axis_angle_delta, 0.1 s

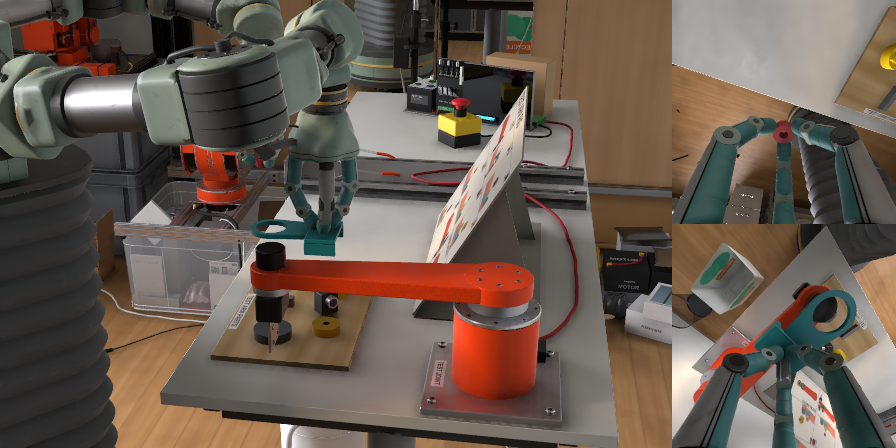R 383 -402 234, -1 2 -100, 53 85 1, 6, tips 0 -9 146, 9 5 147, -11 6 147. L 580 20 169, 0 0 -100, 0 -100 0, 21, tips 0 18 146, 16 -9 146, -16 -9 146. Base. Camera -361 -1359 723, 58 72 -38, 78 -63 -1

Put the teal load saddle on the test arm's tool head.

right position: 0.0 0.1 -1.2; rotation: 0.04 0.04 1.00 1.5; gripper: 0.0; thumb: 0.0 0.4 -0.2; index: -0.6 -0.3 -0.3; middle: 0.6 -0.2 -0.3
left position: 0.0 0.0 0.0; rotation: -0.69 -0.73 -0.02 0.1; gripper: 0.6; thumb: 0.0 -0.8 -0.4; index: -0.9 0.6 -0.4; middle: 0.9 0.6 -0.4
base: 0.0 0.0 0.0
